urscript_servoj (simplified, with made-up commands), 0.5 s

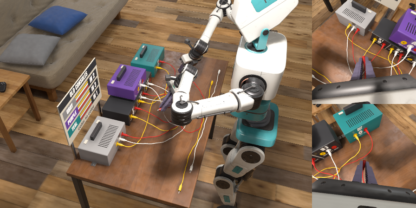R joints 98 46 -117 126 -126 78 -51, 459 -229 102, 44 -20 -88, -62 -77 -14, 11. L joints 91 39 -96 126 -120 95 -53, 455 173 161, 44 19 -88, 62 -77 15, 11. Torso joints 389. Base. Camera 115 1309 1343, 23 -68 -70, -95 -31 -1
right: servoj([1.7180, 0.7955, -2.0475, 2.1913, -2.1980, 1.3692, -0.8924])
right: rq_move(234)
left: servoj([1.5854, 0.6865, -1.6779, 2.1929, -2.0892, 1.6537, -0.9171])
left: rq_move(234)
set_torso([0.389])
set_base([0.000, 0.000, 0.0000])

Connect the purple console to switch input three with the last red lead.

right: servoj([1.7021, 0.7347, -2.0175, 2.0622, -2.2210, 1.1648, -1.1378])
right: rq_move(255)
left: servoj([1.5997, 0.4787, -1.6286, 1.9833, -2.1022, 1.4743, -1.2020])
left: rq_move(255)
set_base([0.000, 0.000, 0.0001])
